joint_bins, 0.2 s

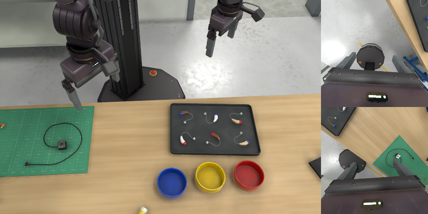R joints 4 109 -18 115 -69 11 113, 352 -457 172, 0 0 -100, 0 -100 0, 110. L joints 18 -8 -38 96 12 -115 28, 442 -37 101, 0 0 -100, 0 -100 0, 110. Torso joints 817. Camera 756 -675 702, -39 43 -81, 74 67 0

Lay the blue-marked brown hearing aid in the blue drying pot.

139 130 118 131 137 124 129 213 126 134 120 136 127 134 132 162 128
